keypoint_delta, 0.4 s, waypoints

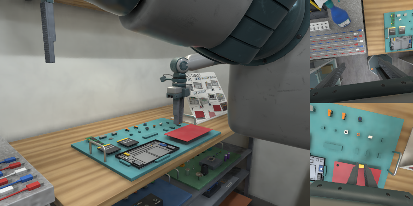R 110 282 969, 0 100 0, 64 0 77, 20. L -269 -5 412, 0 100 0, 66 0 75, 128. Base. Camera 345, 0 20 98, 100 0 0

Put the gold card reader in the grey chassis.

R417493364502500504497500497 L499500499500501501500501501 B500500500
